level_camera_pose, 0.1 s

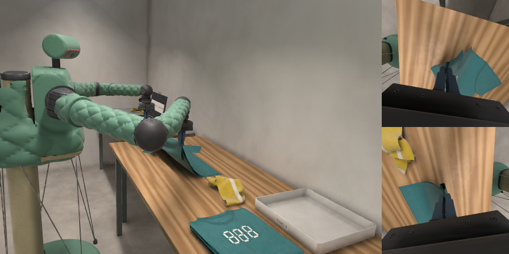R -32 436 1467, 0 100 0, -90 0 -43, 4. L -303 436 2034, 1 100 0, 90 0 43, 5. Base. Camera 644, 1 23 97, 100 -5 0
R492609617500600500410500457004 L424609758501600500590500543005 B500500500

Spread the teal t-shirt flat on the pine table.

R490601615500600500410500457002 L422601758500600500590500543006
